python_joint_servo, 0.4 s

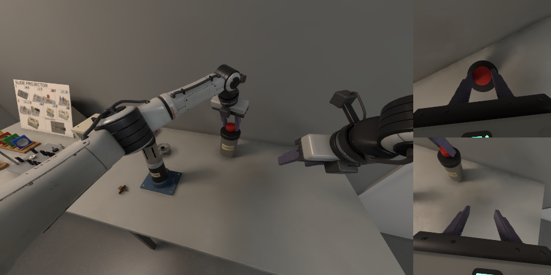R joints 70 57 -54 135 -113 100 65, 441 -220 231, 50 2 -87, 5 -100 0, 66. L joints 84 -4 -71 45 64 -77 -158, 669 -43 179, 36 -17 -92, -42 -91 0, 48. Torso joints 376. Base. Head 7 41. Camera 154 10 553, 75 9 -66, 12 -99 0
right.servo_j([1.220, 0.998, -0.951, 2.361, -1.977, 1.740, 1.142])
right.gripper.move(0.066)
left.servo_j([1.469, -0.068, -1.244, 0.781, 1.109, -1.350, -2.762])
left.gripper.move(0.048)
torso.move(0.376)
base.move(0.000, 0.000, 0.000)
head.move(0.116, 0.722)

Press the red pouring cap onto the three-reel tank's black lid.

right.servo_j([1.218, 0.999, -0.951, 2.364, -1.979, 1.739, 1.144])
left.servo_j([1.465, -0.063, -1.245, 0.794, 1.104, -1.345, -2.755])
left.gripper.move(0.038)
